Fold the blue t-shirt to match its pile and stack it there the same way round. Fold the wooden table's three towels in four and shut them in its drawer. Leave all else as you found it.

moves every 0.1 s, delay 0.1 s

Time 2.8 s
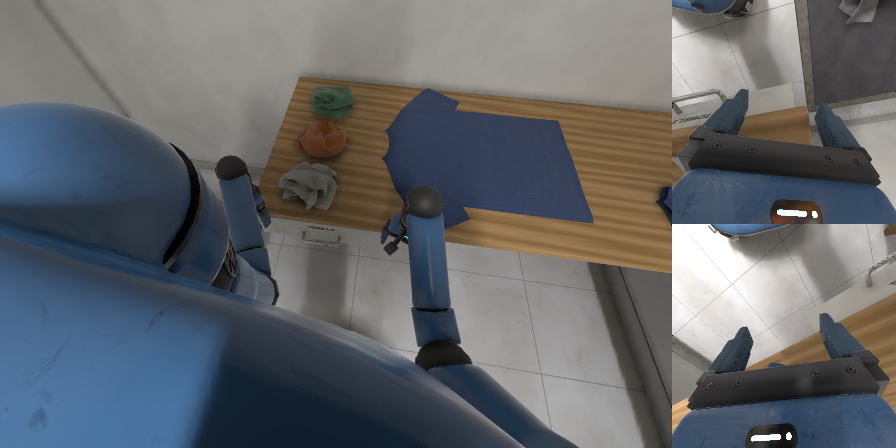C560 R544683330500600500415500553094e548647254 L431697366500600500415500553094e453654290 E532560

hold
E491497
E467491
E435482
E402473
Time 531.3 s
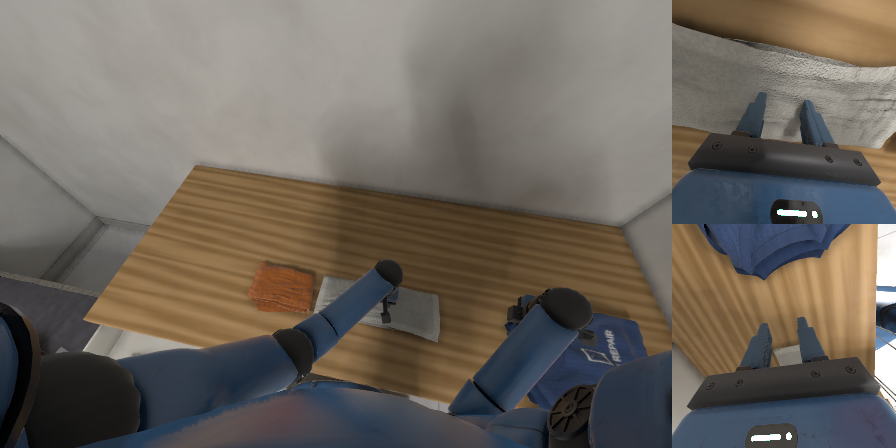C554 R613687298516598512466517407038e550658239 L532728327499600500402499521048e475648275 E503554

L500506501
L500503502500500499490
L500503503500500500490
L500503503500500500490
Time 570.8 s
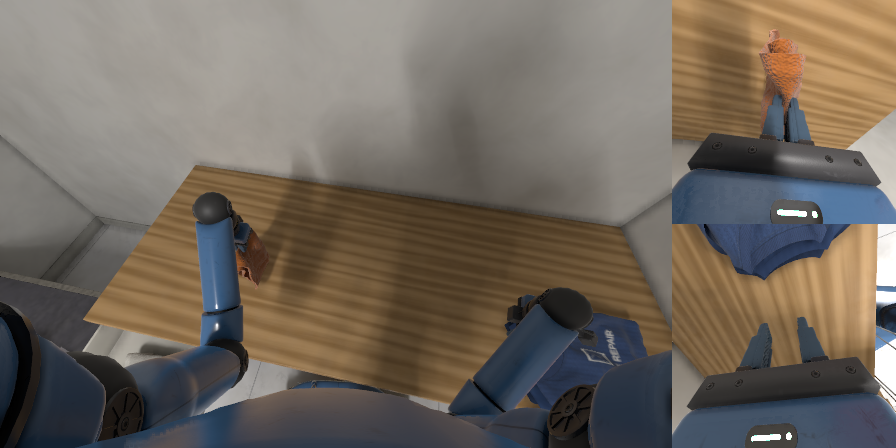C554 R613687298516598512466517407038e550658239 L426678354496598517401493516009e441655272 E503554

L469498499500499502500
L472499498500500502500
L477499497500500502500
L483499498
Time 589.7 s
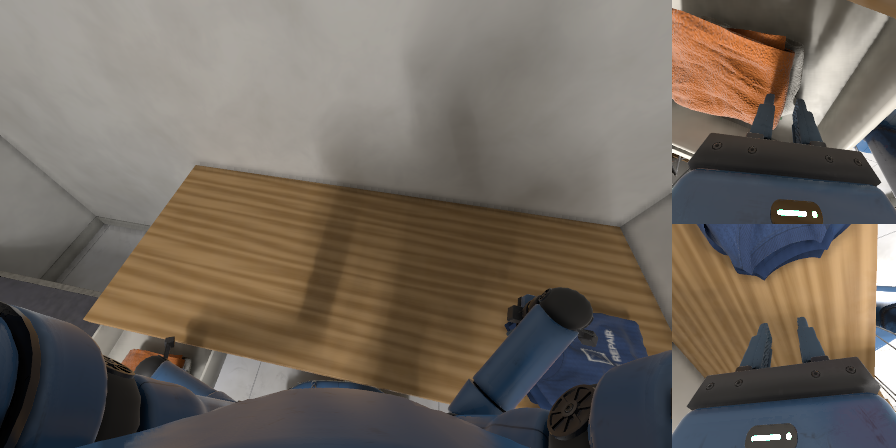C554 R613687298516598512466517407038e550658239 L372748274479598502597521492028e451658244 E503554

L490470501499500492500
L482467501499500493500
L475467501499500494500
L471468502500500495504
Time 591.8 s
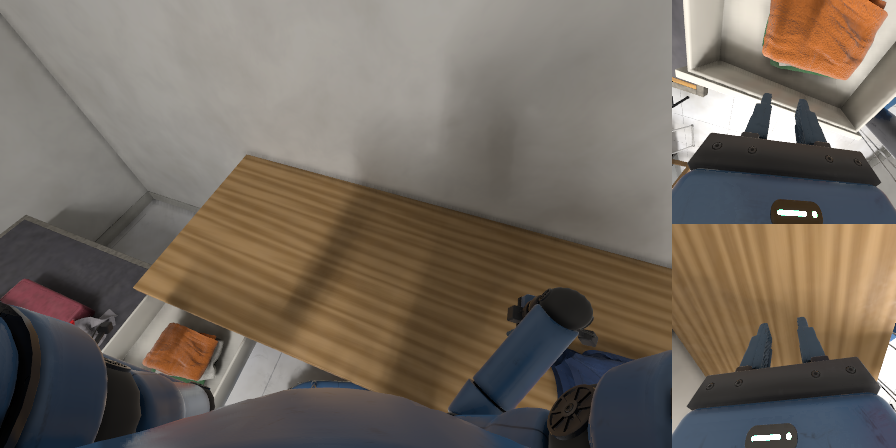C554 R613687298516598512466517407038e550658239 L350719276498600500599502484035e428657252 E503554

B506539573
B506538571
B506536566
B506532559
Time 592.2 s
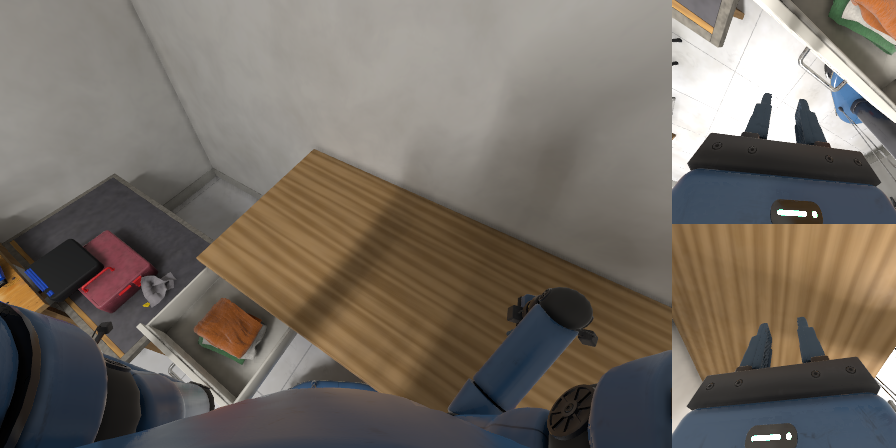C554 R613687298516598512466517407038e550658239 L351719276498600500599502484035e428657252 E503554

B505527550
B504520539
B503513526
B502506512
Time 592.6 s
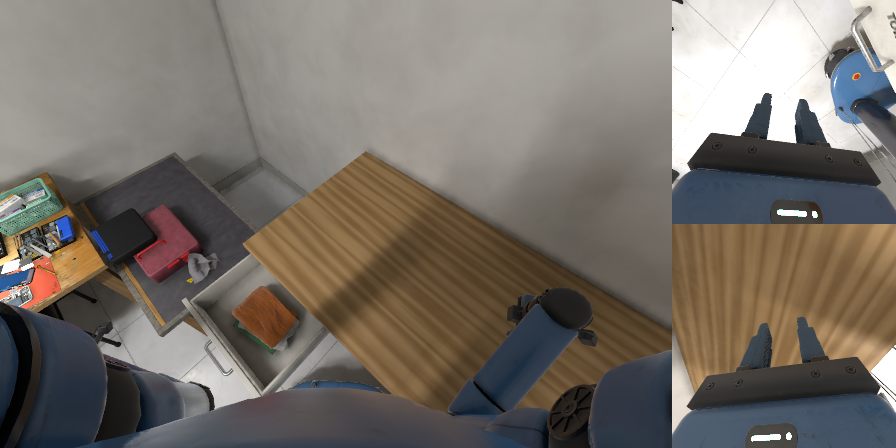C554 R614686298516598512466517407038e551658239 L351719276498600500599502484035e429657252 E503554

hold
hold
hold
hold
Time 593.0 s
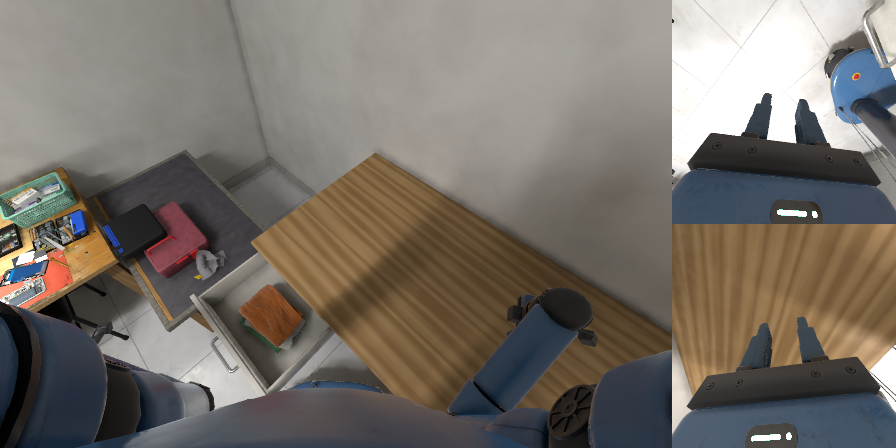C554 R613687298516598512466517407038e550658239 L350719276498600500599502484035e428657252 E503554

hold
hold
hold
hold
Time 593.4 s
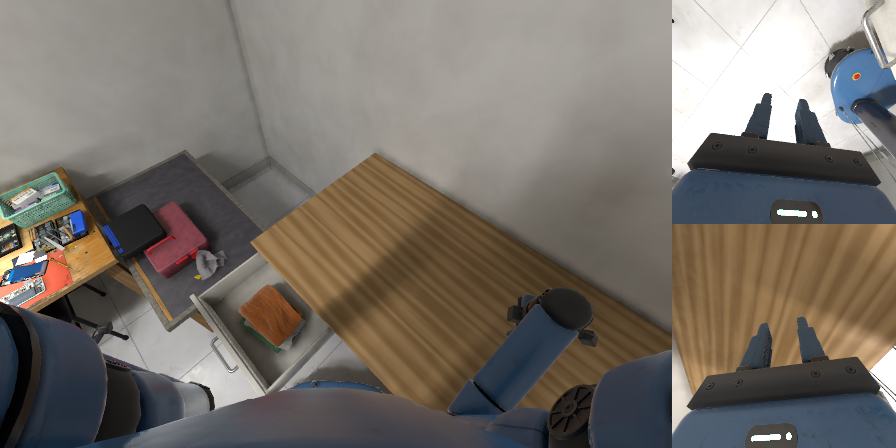C554 R613687298516598512466517407038e550658239 L351719276498600500599502484035e428657252 E503554

L505500500501498499500
L509502500503496497495
L513505500504494495500
L515507501505492494492
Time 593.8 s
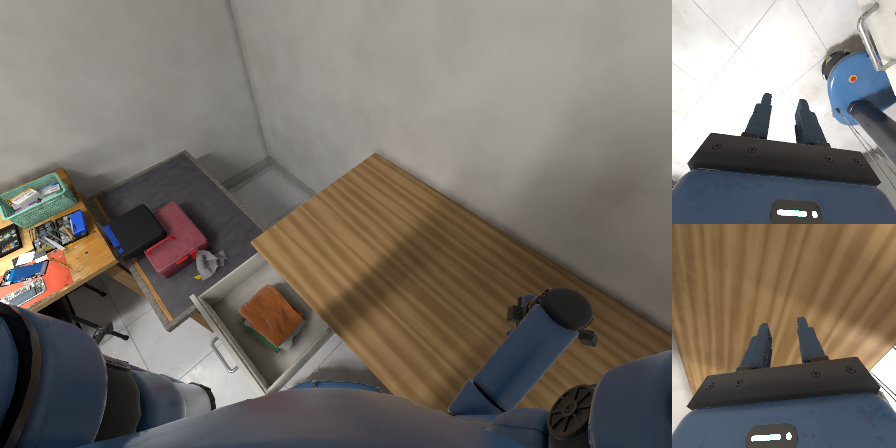C554 R613687298516598512466517407038e550658239 L352719276500600502599500487035e429657252 E503554

L518508501506491492500
L521509502506490491500
L521509502506490491496
L521510503506491491492
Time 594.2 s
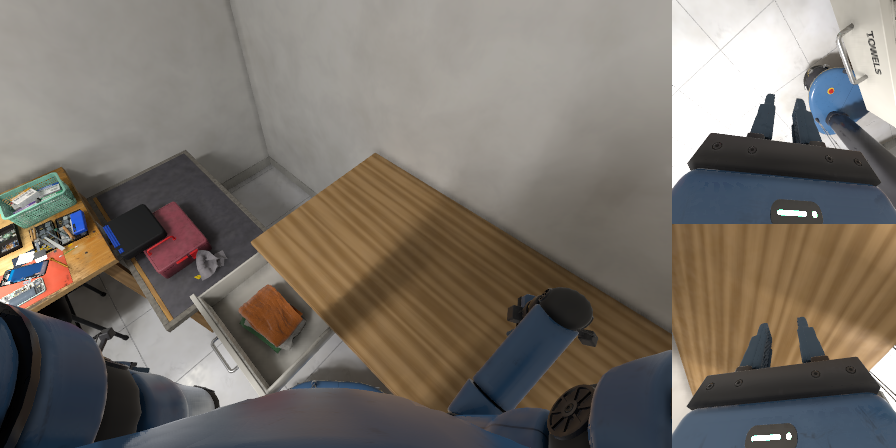C554 R613687298516598512466517407038e550658239 L360723277511599511599489500027e431657251 E503554

L521511504505491491500
L521511504505491491497
L520511504506492490500
L520511504506492490496
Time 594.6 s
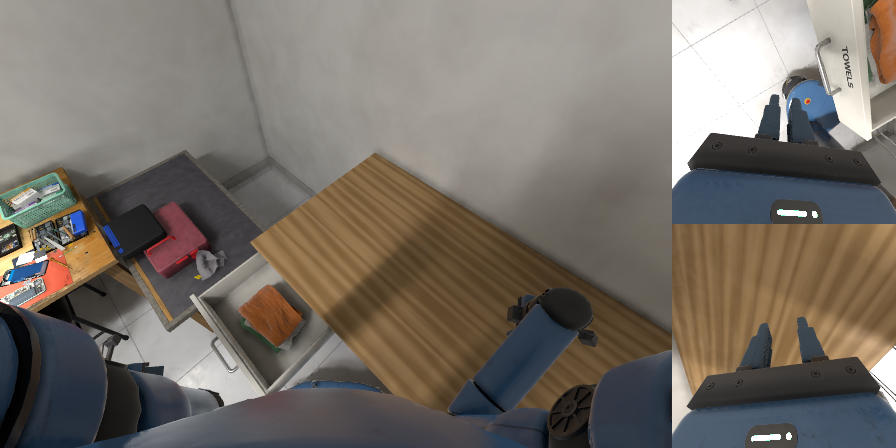C554 R613687298516598512466517407038e550658239 L369727278522595521596475513016e434658249 E503554

L520512505505492490500
L521513506505492489500
L521515506506492487500
L521517506507492486496
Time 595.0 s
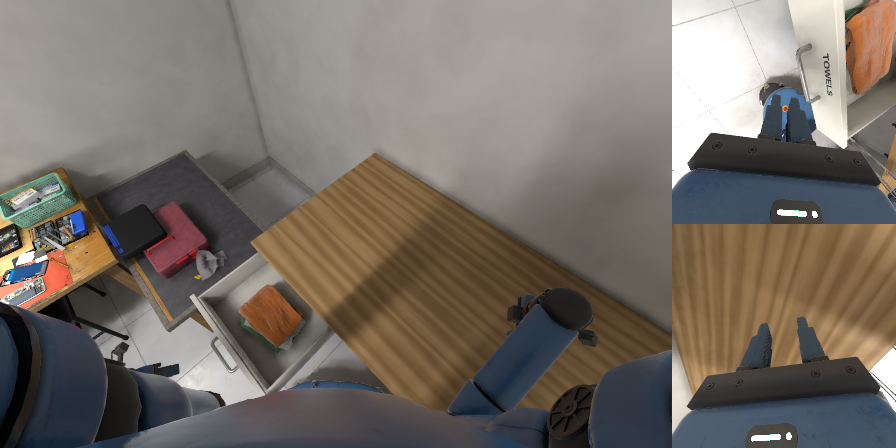C554 R613687298516598512466517407038e550658239 L378733280533589532589459521012e434658249 E503554

L521517506507492485500
L521518507506492485500
L521518508505493487500
L520516508505495489494
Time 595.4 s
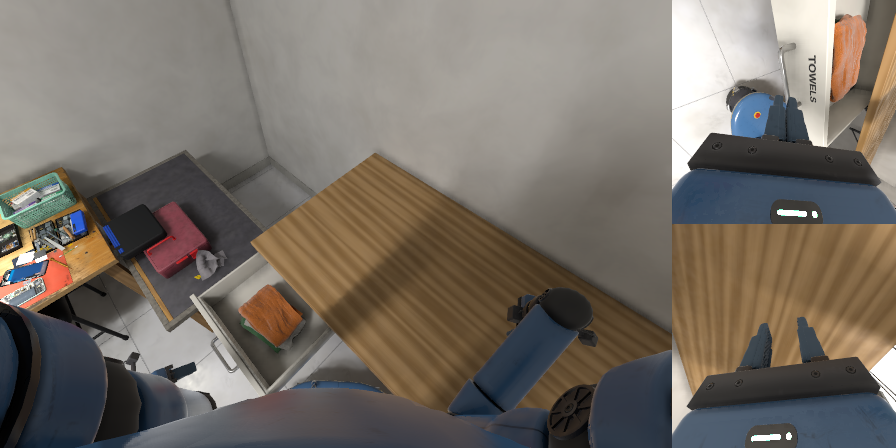C554 R613687298516598512466517407038e550658239 L388741283547575546574438526006e429657249 E503554

L520513509503497492500
L519510511502498495500
L520507513
L518505514
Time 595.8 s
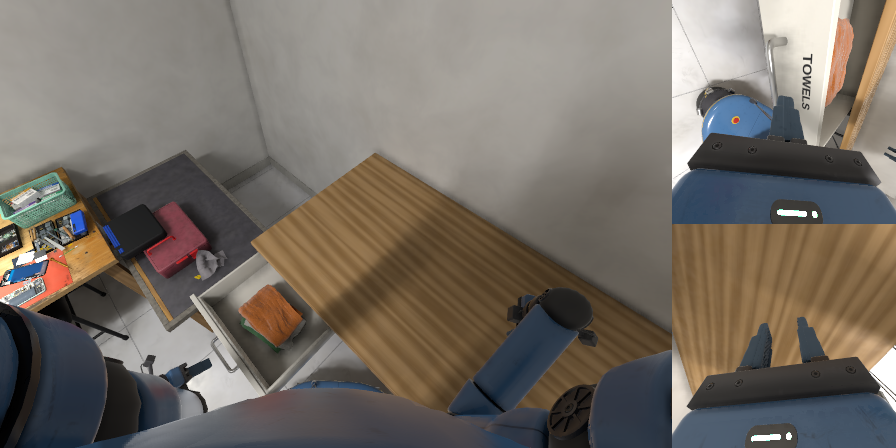C554 R613687298516598512466517407038e550658239 L397747287554566552563427527000e426656250 E503554

L515503512
L511501509
L509500508
L507500508
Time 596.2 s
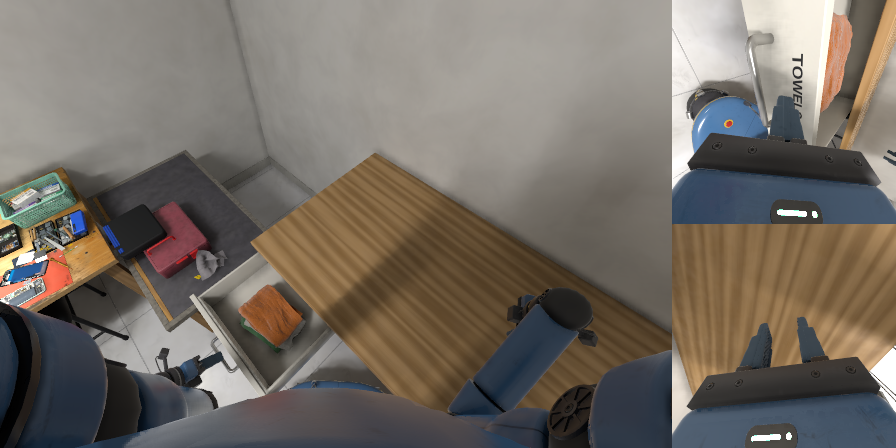C554 R613687298516598512466517407038e550658239 L404749293554566552563427527000e431657250 E503554

L508500508
L509500509
L511500511
L516500516
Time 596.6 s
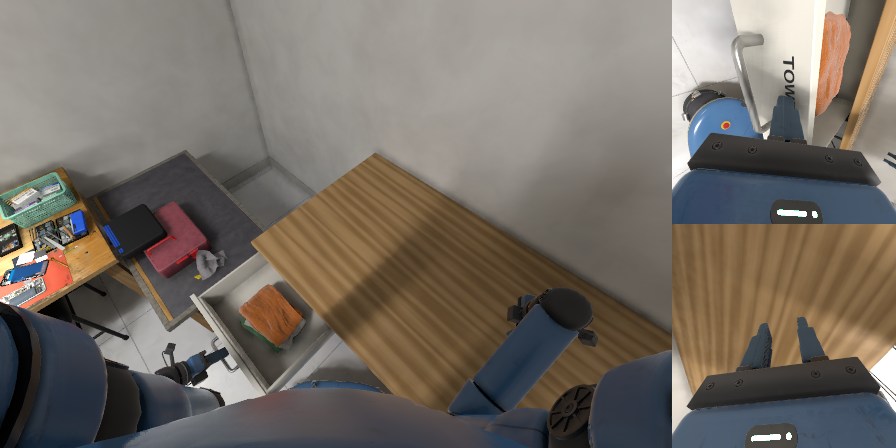C554 R613687298516598512466517407038e550658240 L407749296554566552564428527000e434658250 E503554

L519500519
L521500521
L523500523
L523500524
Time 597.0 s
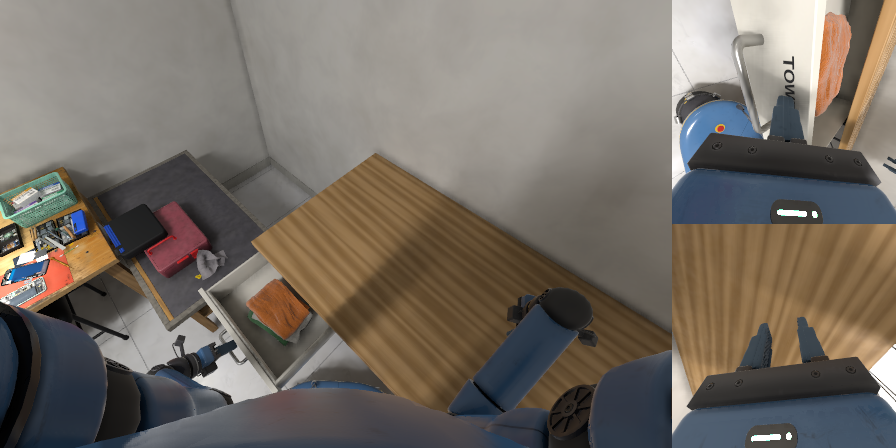C554 R613686298516598513466517407038e550658240 L413749303553567552564428527000e439658250 E503554

L523500524
L523500523
L523500523
L523500524
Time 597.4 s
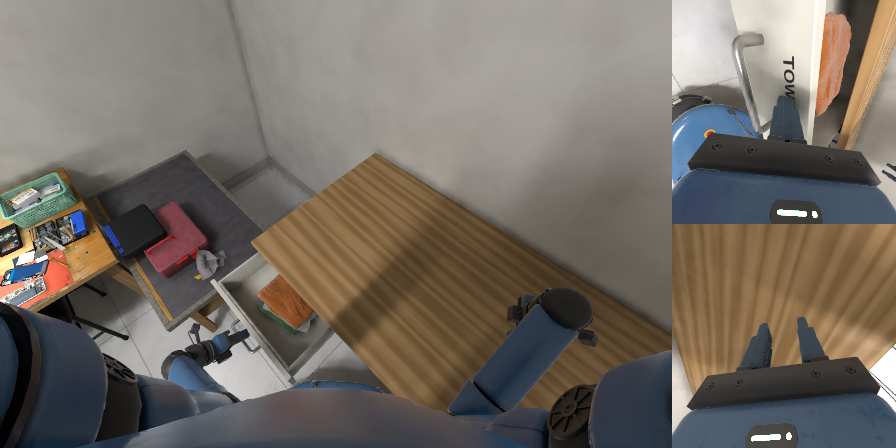C554 R613686298516598513466517407038e550658240 L422749311553567552564428527000e443658249 E503554

L523500524
L522500524
L522500523
L522500523
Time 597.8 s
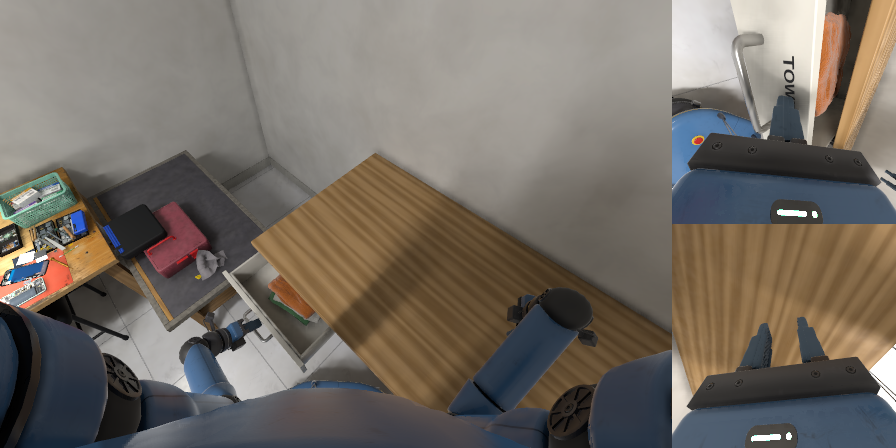C554 R613686298516598513466517407038e550658240 L431749320553566552563428527000e444658248 E503554

L522500524
L523500524
L522500523
L521500522
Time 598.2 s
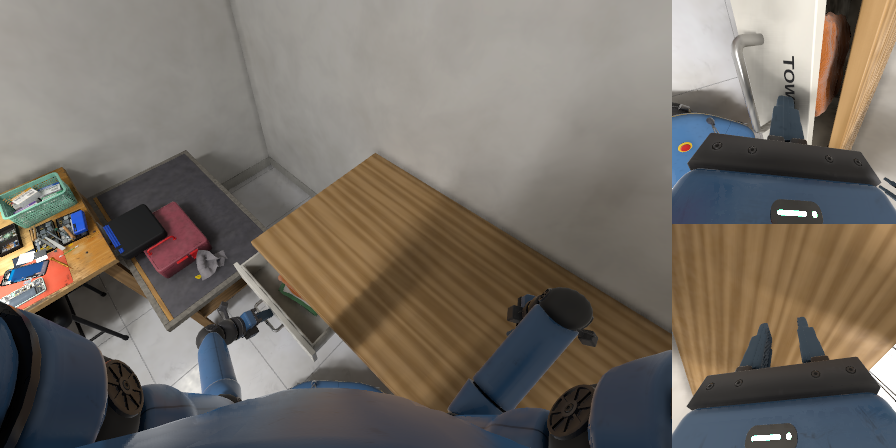C554 R613686298516598513466517407038e550658240 L441749330553566553563428527000e444658249 E503554

L520500521
L519500520
L517500519
L516500518
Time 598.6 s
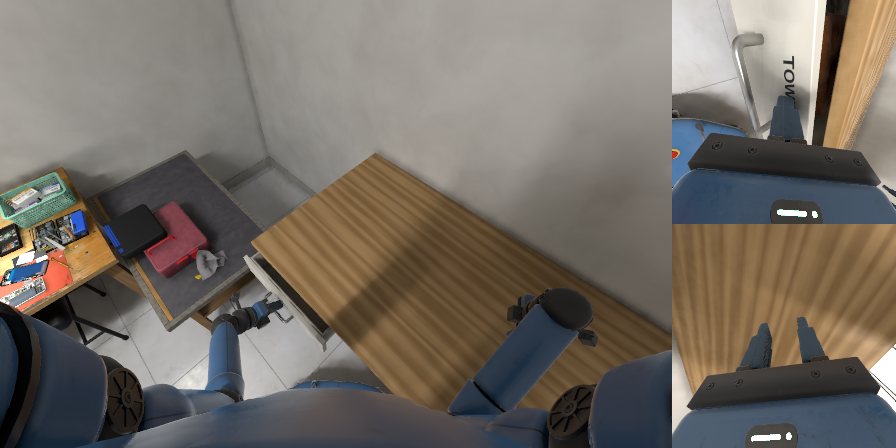C554 R613686298516598512466517407038e550658240 L448749336553566553563428527000e443658251 E503554

L515500517
L513500515
L512500514
L511500513
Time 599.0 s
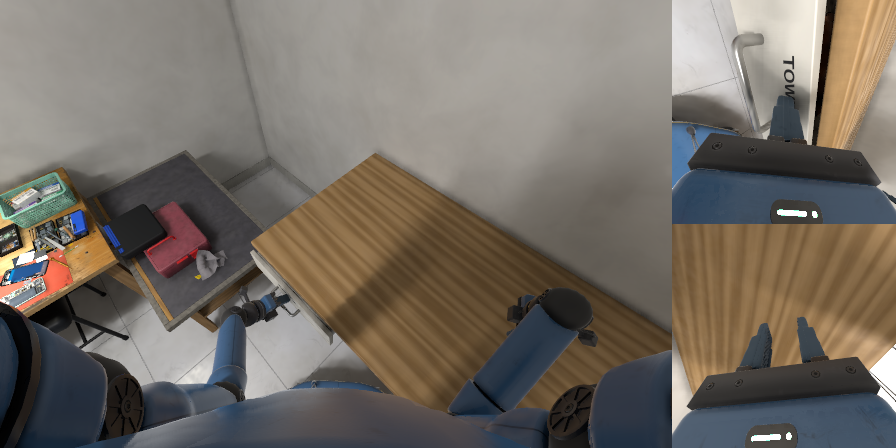C554 R613686298516598512466517407038e550658240 L454749342553566553563427527000e442658254 E503554

L510500512
L508500510
L507500510
L507500509
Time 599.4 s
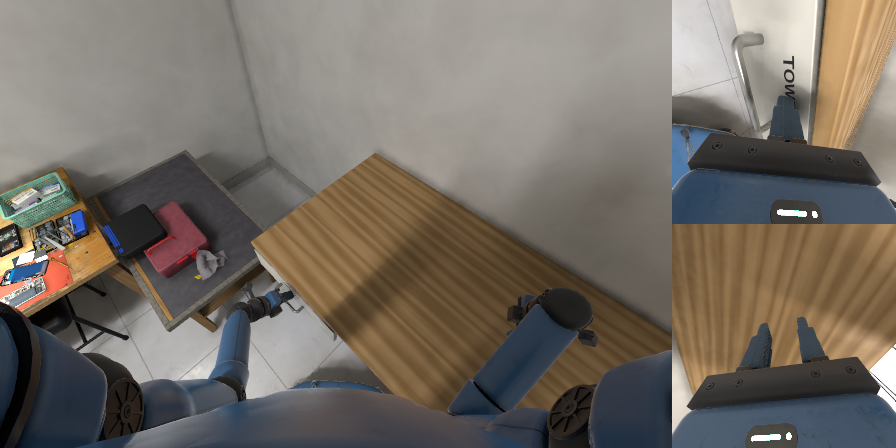C554 R613686298516598512466517407038e550658240 L457749345553566553563427527000e442658256 E503554

hold
hold
hold
L504500506
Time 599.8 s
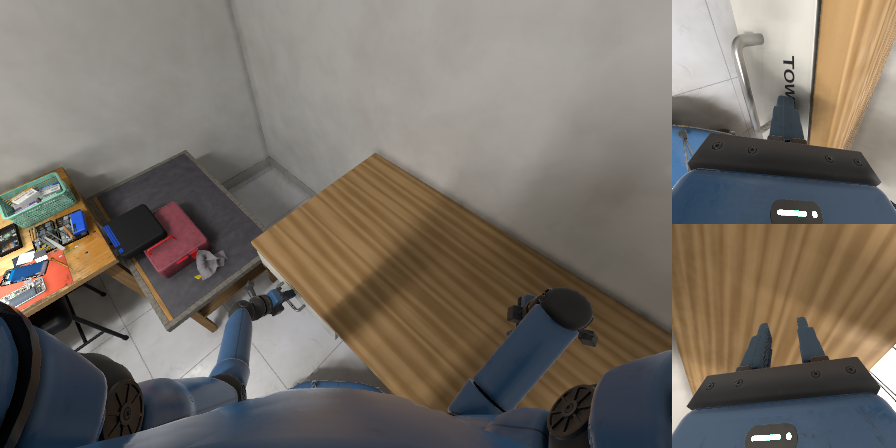C554 R613686298516598512466517407038e550658240 L458749346553566553563427527000e442658257 E503554

L505500507
L505500507
L505500508
hold
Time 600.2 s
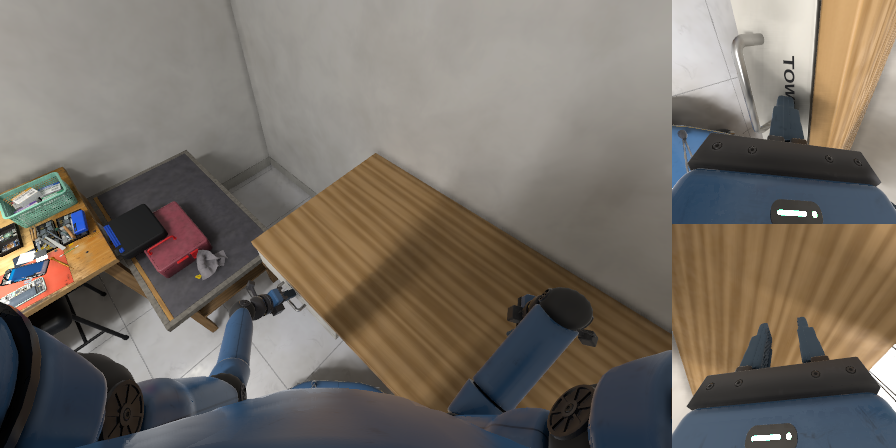C554 R613686299516598513466517407038e551658240 L459749347553566553563427527000e442658257 E503554

hold
L501497503
L496493498500501500500
L490487491
L484484483499500501510
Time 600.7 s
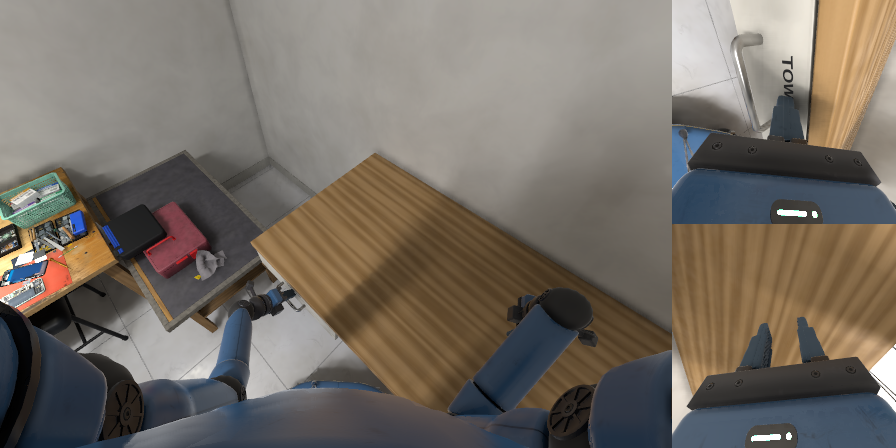C554 R613687298516598512466517407038e550658239 L457748345553566552563428527000e442658254 E503554

L480482479498500502500
L479480479498500503529
L480479481496501505500
L481478483495502507535
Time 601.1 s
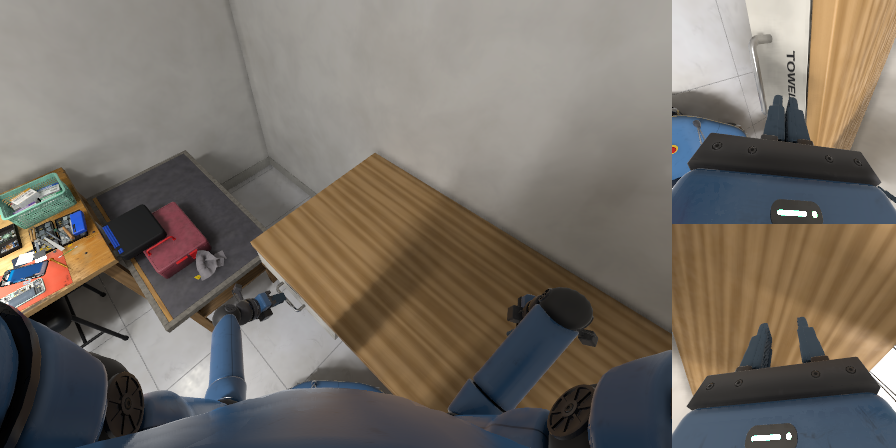C554 R613687298516598512466517407038e550658240 L449740338551569551566430529014e445658245 E503554

L481477483494503509500
L480476483494503510526
L480475483494503511500
L481475483494503511522
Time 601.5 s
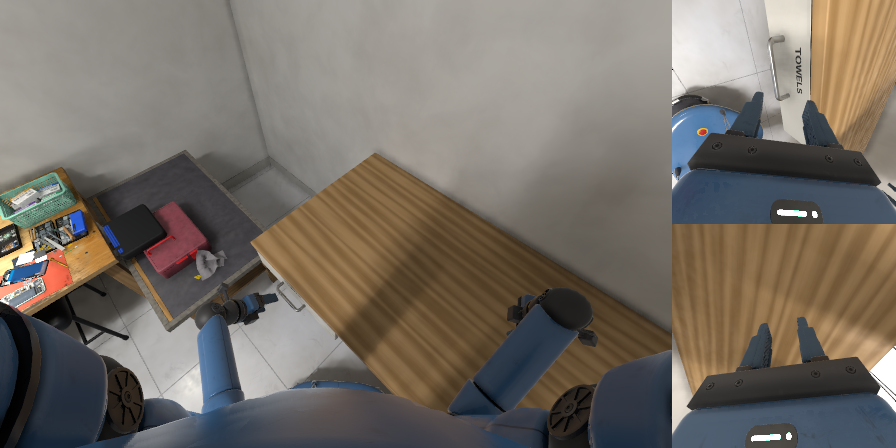C554 R613687298516598512466517407038e550658239 L440729329543579543575442532063e449657237 E503554

L482477485494504512500
L483479487495504512511
L486483490496503510500
L490488492497502507500
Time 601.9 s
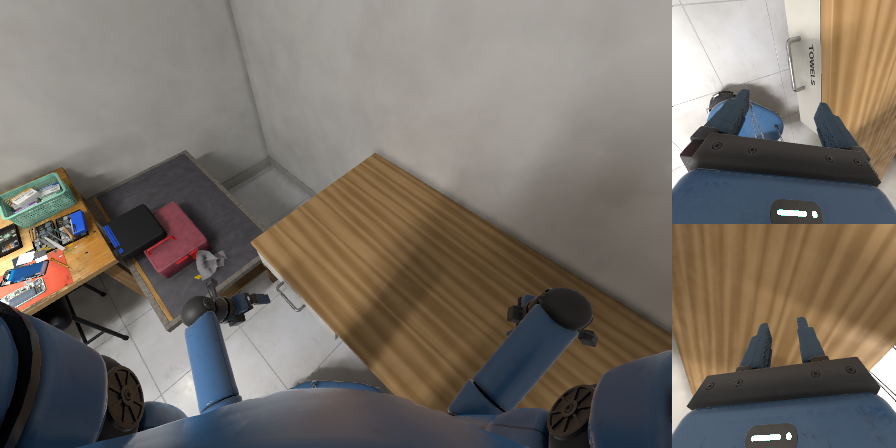C554 R613687298516598512466517407038e550658240 L432719323530589534586459532094e452657233 E503554

L495493496498502504500
hold
hold
hold
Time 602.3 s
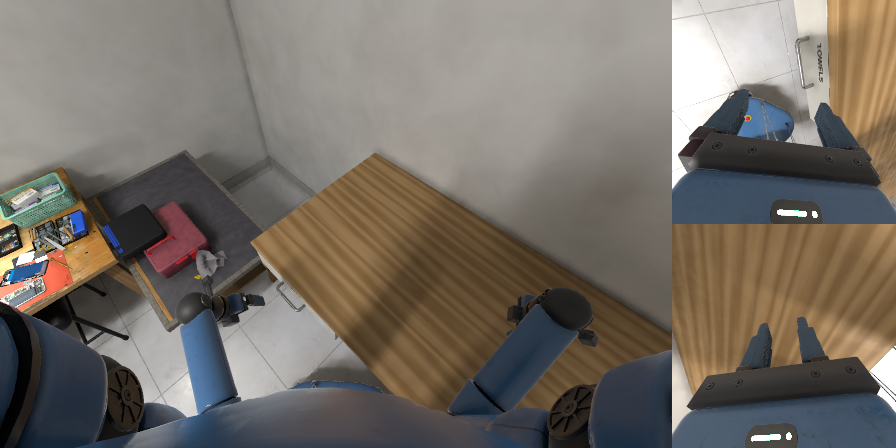C554 R613687298516598512466517407038e550658239 L429715320524592531589466531094e452656232 E503554

hold
L500500500
hold
hold
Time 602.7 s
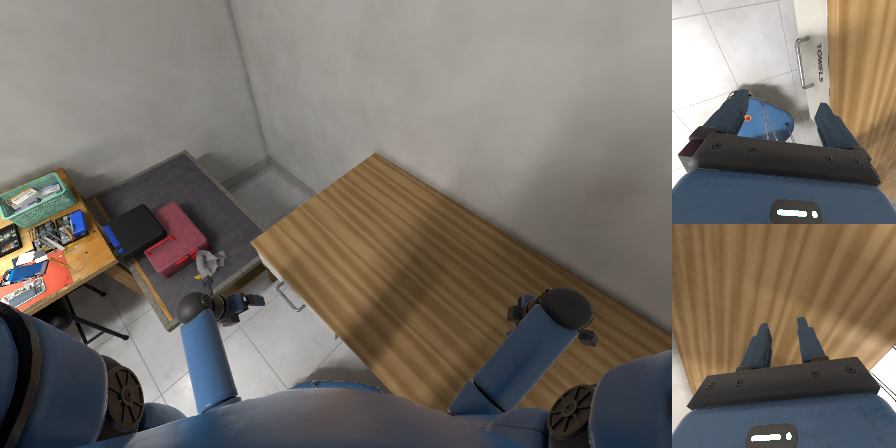C554 R613687298516598512466517407038e550658239 L429716320525592531589466531094e452656232 E503554

hold
hold
hold
hold
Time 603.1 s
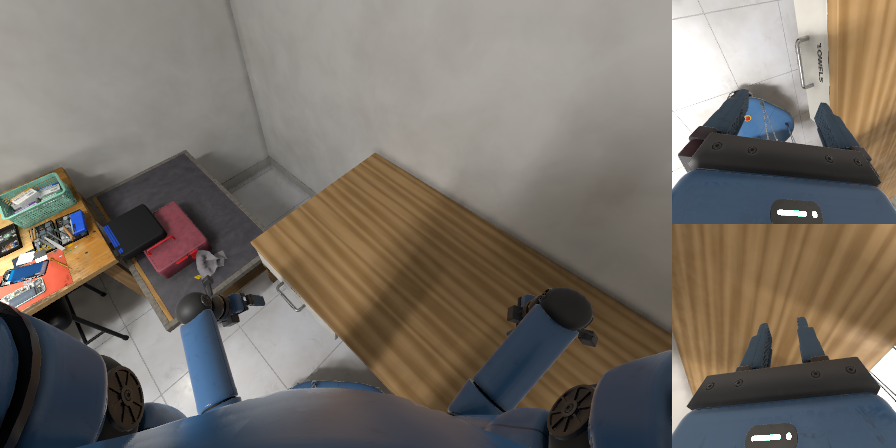C554 R613687298516598512466517407038e550658239 L429716321525592531589466531094e452656232 E503554

done
